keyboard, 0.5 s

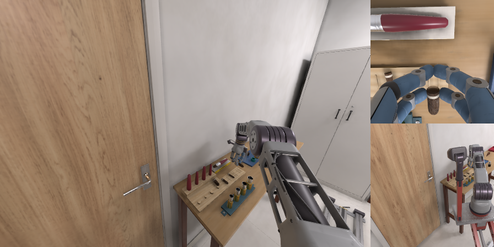R 359 553 729, -3 100 3, 79 0 62, 0, tips 18 -4 147, 18 8 146, -18 16 146, -18 -15 146. Base. Camera 617, 0 34 94, 100 0 0

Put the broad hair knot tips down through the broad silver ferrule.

> a7 r58 s46 i13 q3 j13 thumb 0 -1 0 index 0 1 0
